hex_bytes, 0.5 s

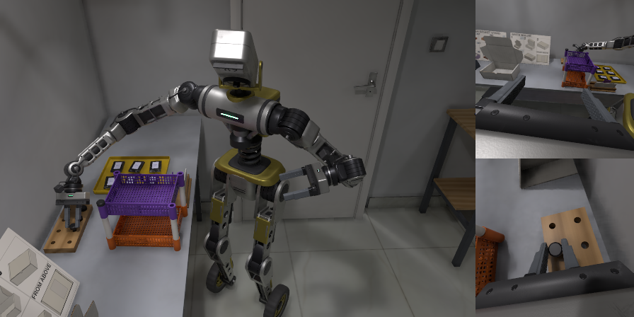R -628 1014 1059, 2 76 -65, -100 0 -3, 26. L 141 726 919, -96 27 -4, 0 14 99, 110. Base. Camera 1070, 0 56 83, 100 1 0

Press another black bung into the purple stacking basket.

B4C5BA45E8D98086F1FFF800800800800800800000800800800
